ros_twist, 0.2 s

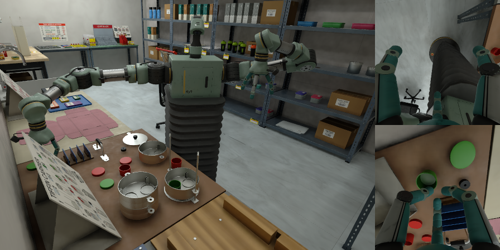R 332 -714 918, 0 0 -100, -97 26 0, 19, tips 0 -18 147, 15 9 146, -16 9 146. L 267 255 1187, 0 0 -100, 81 -58 0, 142, tips 0 82 147, 71 -41 147, -71 -41 147. Base. Camera 1242 -264 1499, -88 17 -43, 17 98 4

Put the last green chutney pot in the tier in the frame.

right_twist: {linear: {x: 0.008, y: 0.000, z: -0.085}, angular: {x: 0.01, y: -0.02, z: 0.01}}
right_gripper: {position: 0.020}
right_thumb: {thumb_x: 0.000, thumb_y: 0.000, thumb_z: 0.000}
right_index: {index_x: 0.000, index_y: 0.000, index_z: 0.000}
right_middle: {middle_x: 0.000, middle_y: 0.000, middle_z: 0.000}
left_twist: {linear: {x: 0.000, y: 0.000, z: 0.000}, angular: {x: 0.00, y: 0.00, z: 0.00}}
left_gripper: {position: 0.142}
left_thumb: {thumb_x: 0.000, thumb_y: 0.000, thumb_z: 0.000}
left_index: {index_x: 0.000, index_y: 0.000, index_z: 0.000}
left_middle: {middle_x: 0.000, middle_y: 0.000, middle_z: 0.000}
cmd_vel: {linear: {x: 0.000, y: 0.000}, angular: {z: 0.00}}
